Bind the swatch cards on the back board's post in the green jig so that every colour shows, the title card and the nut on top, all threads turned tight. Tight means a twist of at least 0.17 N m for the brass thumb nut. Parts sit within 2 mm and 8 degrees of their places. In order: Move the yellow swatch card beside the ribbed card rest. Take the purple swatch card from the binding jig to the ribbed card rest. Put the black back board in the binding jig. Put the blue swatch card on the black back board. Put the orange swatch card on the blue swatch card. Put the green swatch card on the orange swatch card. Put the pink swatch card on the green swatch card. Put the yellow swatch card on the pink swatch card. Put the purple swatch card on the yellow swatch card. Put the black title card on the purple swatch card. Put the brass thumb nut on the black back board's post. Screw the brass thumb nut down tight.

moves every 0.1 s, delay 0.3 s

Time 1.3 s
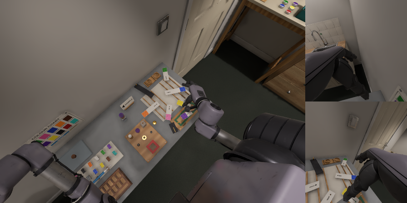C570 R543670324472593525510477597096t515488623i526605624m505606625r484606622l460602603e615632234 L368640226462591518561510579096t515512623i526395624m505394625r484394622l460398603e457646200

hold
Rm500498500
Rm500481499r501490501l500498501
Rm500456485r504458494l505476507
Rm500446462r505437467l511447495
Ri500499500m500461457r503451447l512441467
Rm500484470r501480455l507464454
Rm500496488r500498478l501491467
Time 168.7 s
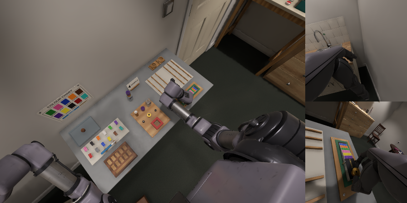C569 R552710339500600501600500502012t513526608i522562609m505545563r488543555l472540551e568648269 L367635230462591518561510579096t515512623i526395624m505394625r484394622l460398603e456641204

R501499501500466500500t502494500m500500506r500497506l500499504
R501499501500451500500t501498500m500500506r500497506l500499504
R501500501500441500500t501502500m500500506r500499506l500499505
R501500501500440501500m500499505r500500505l500499504
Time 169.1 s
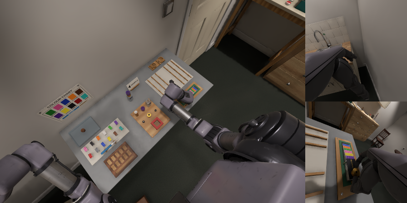C569 R552710339500600500599500517017t514523608i523566610m505545564r488543556l472539551e570648266 L367635230462591518561510579096t515512623i526395624m505394625r484394622l460398603e456641204

R501499502500440501500m500499504l500499503
R500499502500440501500t500501500l500500502
R500500502501439501500t500501500l500500501
R499500502500439501500
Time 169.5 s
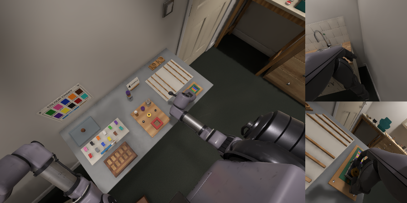C569 R553710340501600499560500580020t515522608i523569610m505544572r489540564l473538558e585645255 L367635230462591518561510579096t515512623i526395624m505394625r484394622l460398603e456641204

R499499501500442501500
R498499502500446501500
R498499501500451501500
R498499501500454501500
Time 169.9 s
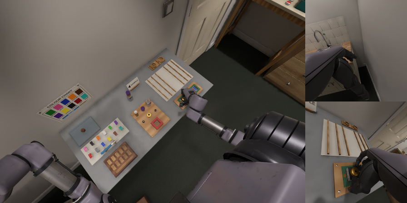C569 R552710340501600499481501598018t515523608i523569610m505543574r489540566l473538559e605636256 L368635230462591518561510579096t515512623i526395624m505394625r484394622l460398603e456641204

R499500501499455501500
R499500501499455501500
R498499500499454501500
R497498500499460501500
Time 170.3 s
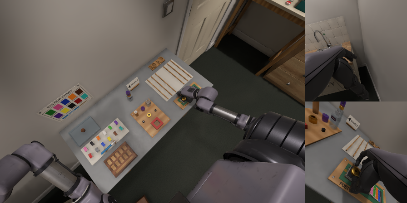C569 R552710341501600501421501561018t515523608i523569610m505543574r489540566l473538559e617626270 L367635230462591518561510579096t515512623i526395624m505394625r484394622l460398603e456641204

R497497500499477501500
hold
hold
hold
